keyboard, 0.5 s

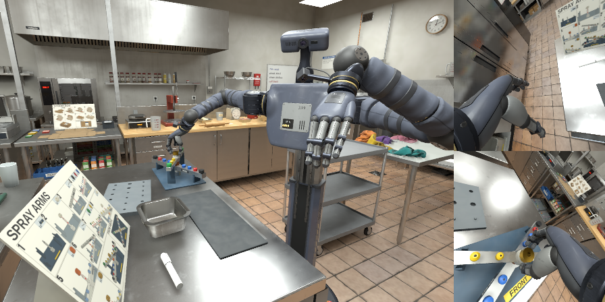R -274 351 1283, 2 100 0, -87 1 48, 40, tips 15 19 124, 24 74 125, 6 75 126, -10 40 64, -21 39 58. L 205 144 518, 0 100 0, 60 0 80, 96, tips 15 12 123, 21 -106 124, 4 -106 125, -13 -107 122, -28 -104 102. Base. Camera 1392, 0 26 97, 100 -1 0

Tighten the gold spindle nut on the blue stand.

R> d2 f1 q44 ring 0 0 1 little 0 0 1
